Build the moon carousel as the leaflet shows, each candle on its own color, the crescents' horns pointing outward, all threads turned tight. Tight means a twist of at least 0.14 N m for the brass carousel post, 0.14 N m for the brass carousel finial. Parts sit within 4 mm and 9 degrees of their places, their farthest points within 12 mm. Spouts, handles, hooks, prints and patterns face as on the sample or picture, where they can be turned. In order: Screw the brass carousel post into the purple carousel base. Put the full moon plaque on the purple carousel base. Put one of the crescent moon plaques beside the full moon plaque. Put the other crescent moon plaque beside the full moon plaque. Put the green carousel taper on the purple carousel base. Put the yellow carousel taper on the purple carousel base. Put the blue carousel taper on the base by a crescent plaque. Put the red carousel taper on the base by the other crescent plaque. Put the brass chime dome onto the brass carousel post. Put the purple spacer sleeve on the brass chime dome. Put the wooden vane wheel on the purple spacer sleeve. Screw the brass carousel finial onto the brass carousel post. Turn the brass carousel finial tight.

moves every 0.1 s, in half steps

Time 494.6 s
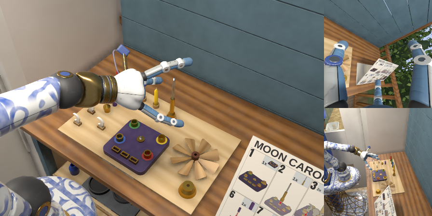C547 R509636393589529536545460420142t500418647i571541647m429541647e412598303

R500502500
R503502503498496498500t500506500i495497500m505497500
R505504511493492497500t500512500i490494500m510494500
R507506521487486495500i490494500m510494500
R509506531482480492500t500509499i491495499m509495499
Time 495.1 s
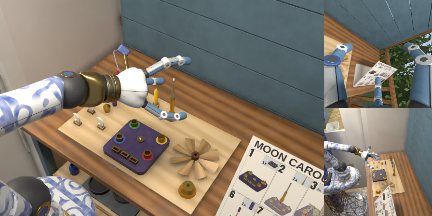C547 R510636396587529540549455425127t500428647i562536647m438536647e413597304

R510506535479476490500t500506500i491495500m509495500
R508506537477474489500t500506500i490495500m510495500
R506508538475472489500t500506500i490494500m510494500
R504510538475472491500t500507500i490494500m510494500
R504510538477474491500t500507500i490494500m510494500
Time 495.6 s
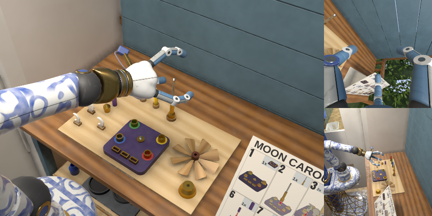C547 R511638407578532554559434454097t500439647i547527647m453527647e417595309

R502510538477474491500t500508500i490494500m510494500
R502512536475474491500t500508500i490494500m510494500
R502512536475474491500t500509500i490494500m510494500
R500514537477472491500t500509500i489494500m511494500
R500516535477472491500t500509500i489494500m511494500
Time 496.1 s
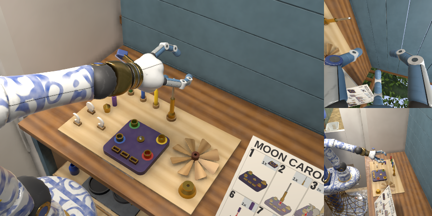C547 R511641418566539565560422486066t500452647i532519647m468519647e420592317

R499514533475474491500t500512500i489494500m511494500
R499516533476474493500t500512500i490494500m510494500
R499520533478474493500t500512500i495497500m505497500
R500520529478474493500t500512500i496497500m504497500
R498518529475474491500t500509500i499499500m501499500
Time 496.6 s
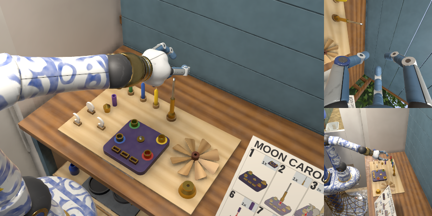C547 R511645427553549569553417518038t500470647i522513647m478513647e421589330

R498520529475474491500t500506498i489494496m511494496
R500520529476474493500t500502500i499500500m501499500
R500520527476474493500t500504499i496498498m504498498
R498522527477472491500t500511497i490494495m510494495
R499522525477472491500t500501501i503501501m497502501
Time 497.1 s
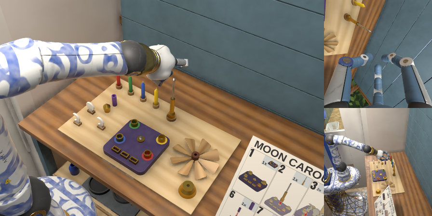C547 R510651434540561568538421549018t500480645i513508643m487507643e427589338

R501522524476474493500t500499501
R501524524476474493500t500496502
R499524523478474493500
R501524522478474493500
R501524522476472493500
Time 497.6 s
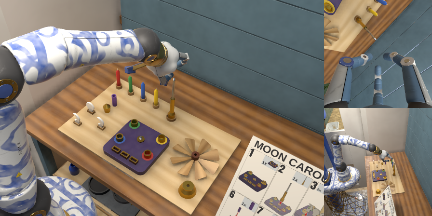C547 R510657441528574561517433573031t500476647i520511647m480512647e436589346

R503524522475472491500
R502524520477474491500
R502524520478474493500
R502524520478474493500
R505524521478472493500
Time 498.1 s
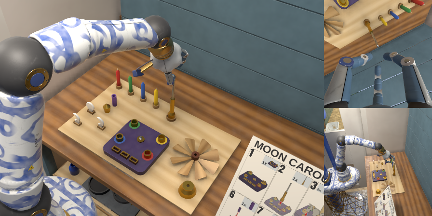C547 R510664446520584550491451587031t500476647i520511647m480512647e444592355

R505524521476472493500
R505526521476474493500
R507526521478474493500
R507524521478472493500
R507524521478472493500
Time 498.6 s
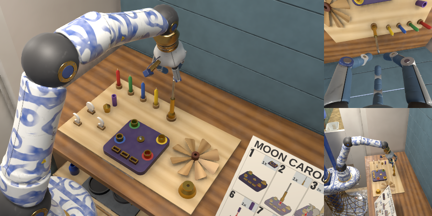C547 R512671451515593534465473589031t500476647i520511647m480512647e452597366

R507524521478472493500
R507524521480474494500
R505522521482478494500
R504518518485482495500
R503512512489486496500
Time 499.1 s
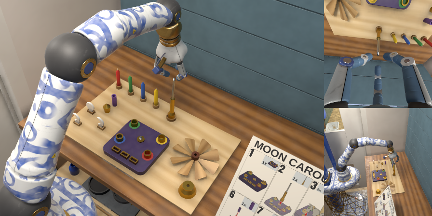C547 R513676456514597521445490583031t500476647i520511647m480512647e458604377

R501508506495492497500
R500504502
R500502500500500500500
hold
hold
R500518500495500503500
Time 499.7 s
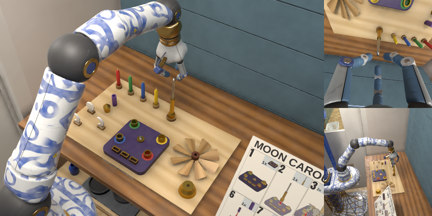C547 R513677457514597519443492582031t500476647i520511647m480512647e459605378

R502536498488500509500
R502552500484500512500
R502562500482500512500
R500568500482500512500
R500570502484500512500
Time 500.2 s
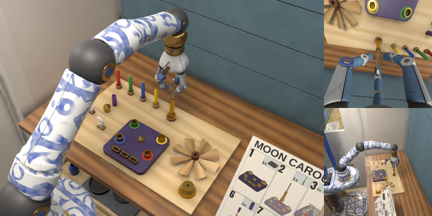C547 R513692456503600504444499583031t500476647i520511647m480512647e465614387

R500566500490500508500
R500558500
R500544500498500500500
R500530500
R500516500
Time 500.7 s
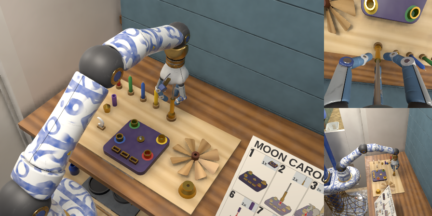C547 R513704456500600500444501583031t500476647i520511647m480512647e469621392

hold
hold
hold
hold
hold
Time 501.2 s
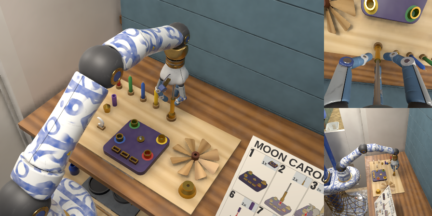C547 R513704456500600500444500583031t500476647i520511647m480512647e469621392

hold
Rt500505500i495498500m504497500
hold
Rt500505500i495498500m505497500
Rt500505500i495497500m505498500
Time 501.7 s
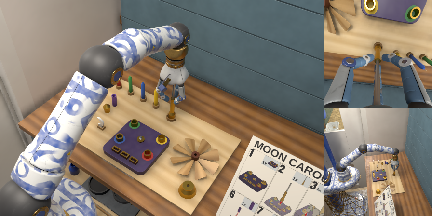C547 R513704456500600500444500583022t500481647i516510647m483509647e469621392

Rt500505500i495497500m505498500
Rt500505500i495497500m505497500
Rt500503500i495497500m505497500
Rt500499500i499499500m505497500
Rt500504498i494497497m505497497
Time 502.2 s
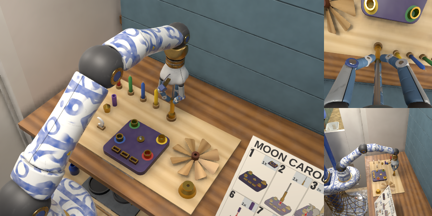C547 R513704456500600500444500583013t500484647i512507648m488507648e469621392

Rt500509495i489494493m510494493
Rt500513494i485492491m513492491
hold
Ri487492492
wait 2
R500484500
R500464498
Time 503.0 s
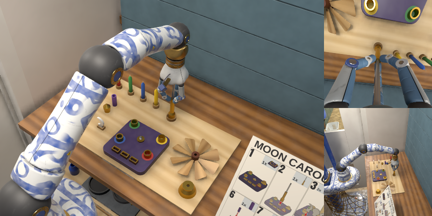C547 R513703456500600499444501583011t500486646i511507647m489507646e469621391

R495446495504490499500t500510495i488492493m511493493
R489438488505476497500t500509496i490493494m510494494
R475440471510460490500t500510495i488492493m511493493
R461448455515444484500t500511495i487491492m513492492
R453454447515434482500
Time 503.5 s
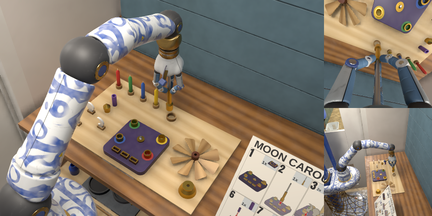C547 R508688451507599509422500563011t500486647i511506647m489507646e461606379

R451464447509432484500
R451476447499430488500
R451486445490430494500
R451500445482430500500
R451512447477434507500
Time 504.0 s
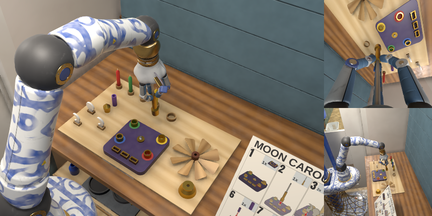C547 R495682436508599512400508501011t500486647i511506647m489507646e451595362

R457524456477446509500
R467532464483458508500
R478532476491472506500
R489526486495484503500
R494514493498492502500
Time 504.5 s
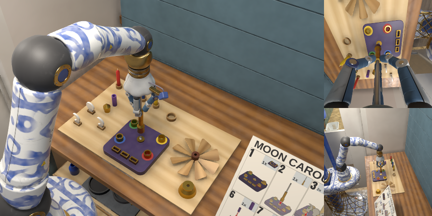C547 R487690427501600501406501466011t500486647i511506647m489507646e451595361

hold
R500500498500500500500
hold
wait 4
R500502500
hold
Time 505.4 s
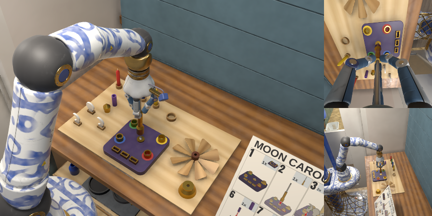C547 R487690426500600501407500464011t500486647i511506647m489507646e451595361

R500502500
Rm512491492
hold
R500502500
R500512500498500498500
R500524500
